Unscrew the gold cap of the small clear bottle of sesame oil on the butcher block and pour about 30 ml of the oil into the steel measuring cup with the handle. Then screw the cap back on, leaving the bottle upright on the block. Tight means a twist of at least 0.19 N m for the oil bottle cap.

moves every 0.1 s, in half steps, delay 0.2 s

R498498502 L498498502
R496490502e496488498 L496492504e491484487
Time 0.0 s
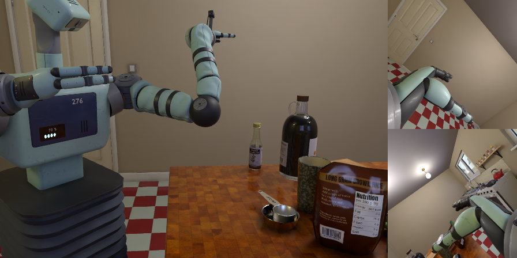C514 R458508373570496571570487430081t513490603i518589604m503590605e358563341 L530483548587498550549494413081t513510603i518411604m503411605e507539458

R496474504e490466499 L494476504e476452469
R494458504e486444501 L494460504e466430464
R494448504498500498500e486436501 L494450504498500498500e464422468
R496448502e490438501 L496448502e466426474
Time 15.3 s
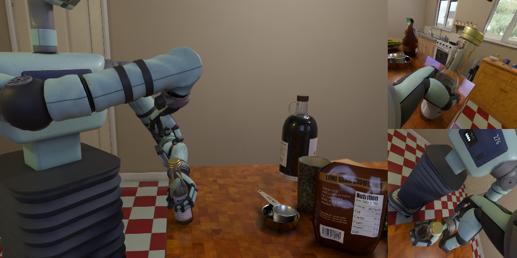C514 R483552419519598505431509572031t513509591i513570592m505537563e428520376 L487591415459546421412502547006t511472601i514452601m503455600e471579532

R514530501505510510500
R510522499506528508500
R504508500508562505500
R498500498510584505500 Lm501503498
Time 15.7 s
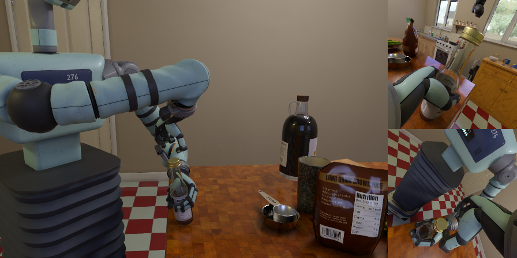C514 R487558419512599507437502577031t513509591i513570592m505537563e429524379 L487591415459546421412502547006t511472601i514451602m503455600e471579532

R496498496510590505500e454592473
R498496496512590505500
R500496498512592505500e453566479 Lt504470485m500501499
R500498498512592507500e452540467
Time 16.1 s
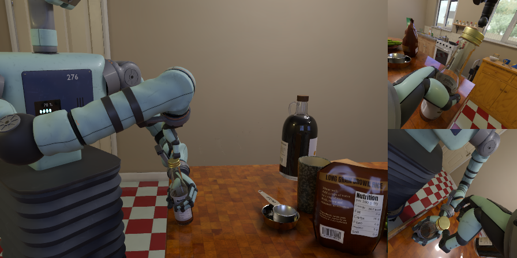C514 R487559419512599506485496599031t513509591i513570592m505537563e422538373 L487591415459546421412502547006t511472601i514451602m504455600e471579532

R496498500512590507500
R496498500510570505500e471532490
R498498500506534502500
R498498500 Lm500502499
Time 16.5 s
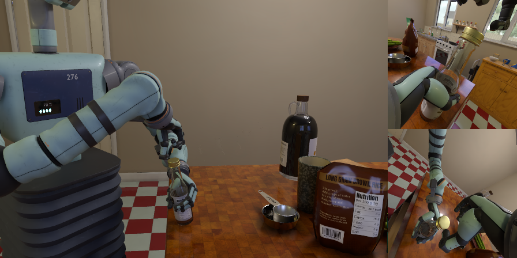C514 R487559419513599506552488585031t513509591i513570592m505537563e412550369 L487591415459546421412502547006t511472601i514451602m504455600e471579532

hold
hold
hold
R500516500t500503500i500497500 Lm500503498
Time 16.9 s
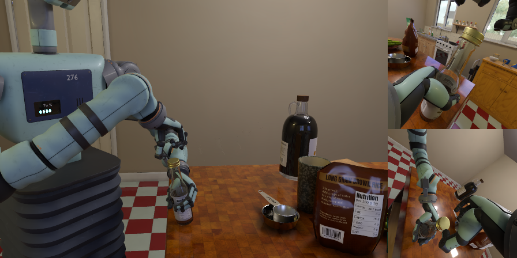C514 R487559419513599507564487576031t513509591i513570592m505537563e411552368 L487591415459546421412502547006t511472601i514451602m504455600e471579532

R502532500502498502500
R500530500t501511498i502489497m500500498
R500520500t500503500i500497500m499500500
Rt500509498i501492498m500500499
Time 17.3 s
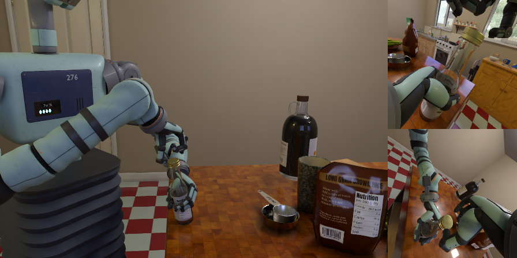C514 R487563419512599508564486576029t513511591i513568592m505537563e410554369 L487591415459546421412502547006t511472601i514451602m504456599e471579532

Rt500498500i500503501m500500501
R498498500
Rt500495501i499504501
Rt500500501i500497501
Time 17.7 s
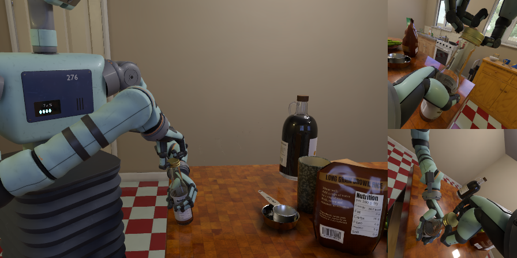C514 R488565419512599508563486576019t513517590i514562591m505537562e409555369 L487591415459546421412502547006t511472601i514451602m504456599e471579532

Rt500504500 Lm500504497
Ri501495500
Rt501504500i501495500
Rt501503500i501495500
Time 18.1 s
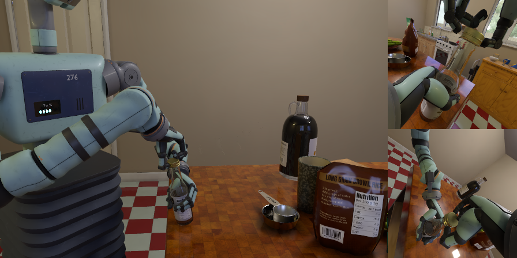C514 R488566419512599508563486576021t513516591i514562592m505537562e409555369 L487591415459546421412502547006t511472601i514451602m503456599e471579532

Rt500498500i500495500
Rt500502499i500496498
Rt501513495i502488493m500500498
Rt502523490i504481488m500500497
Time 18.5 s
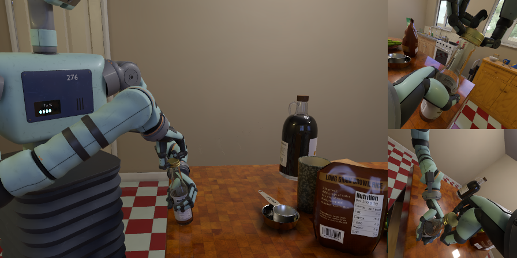C514 R488566419512599508563486576016t514518591i514557592m505537562e409555369 L487591415459546421412502547006t511472601i514451602m503456598e471579532

Rt503524489i505479487 Lt505471486
Rt503526488i505477486m500500497
hold
Ri505476485m500500497
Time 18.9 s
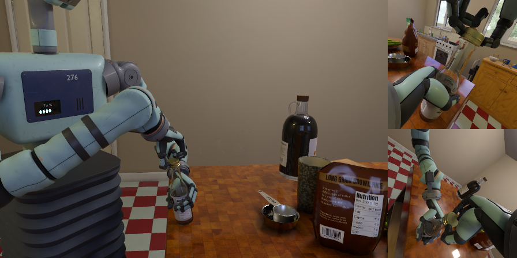C514 R488566419512599508563486576014t514520591i514556591m505537560e409555369 L487591415459546421412502547006t511472601i514451602m503456598e471579532

Rt503525487
hold
Ri505476484m500500498
hold
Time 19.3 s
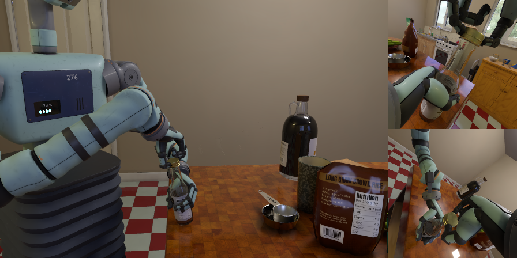C514 R488565419512599508563486576014t514520591i515556592m505537557e409555369 L487591415459546421412503548006t511472601i514451602m503456598e471579532

hold
Rm500500498
hold
hold
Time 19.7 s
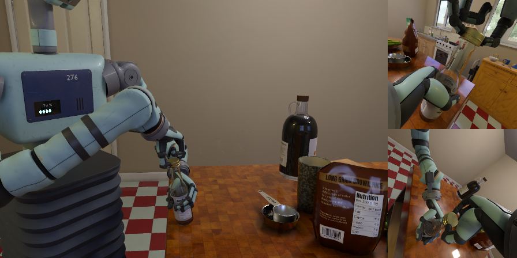C514 R488565419512599508563486576013t514521591i514556592m505537555e409555369 L487591415459546421412502547006t511472601i514451602m503456598e471579532

R500498500500490498500m500501499
R502498500498478498500
R502498498496472498500 Lt506471486m501504496
R500498500496470496500
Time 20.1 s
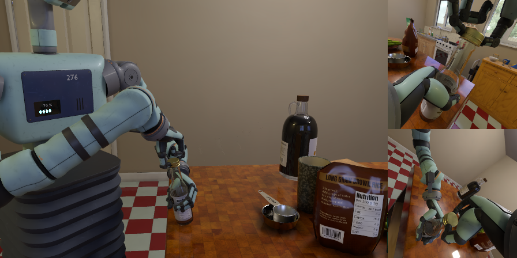C514 R488565419512599508561486578014t514521591i514556592m505537553e409555369 L487591415459546421412503548006t511472601i514451602m503456598e471579532

R500498500498470496500
R498498500498472498500
R498498502496472498500
R498498502496472498500 L498502500t504471487i502514495m500505497
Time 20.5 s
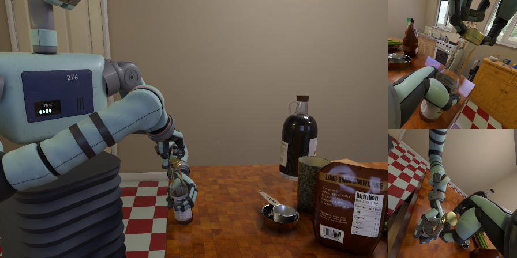C514 R488565419513599508542487590014t518521591i514556592m505538553e412550369 L487591415459546421412503547005t512472601i514452601m504456597e470579532

R498498500498482498500
hold
hold
R496498500496484500500
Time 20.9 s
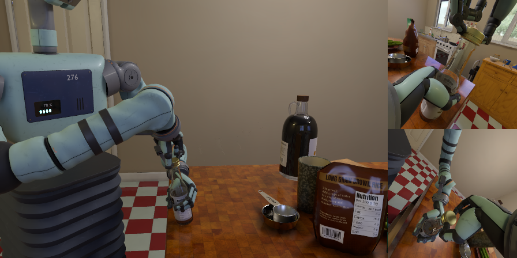C514 R489565419513599509526488596013t519521591i514556592m505538553e415547369 L487591415460546421412503547005t512472601i515452601m503456598e470580532

R494498502494470498500
R496498502496466496500t496524485
R496498502496464496500
R496498502496464498500
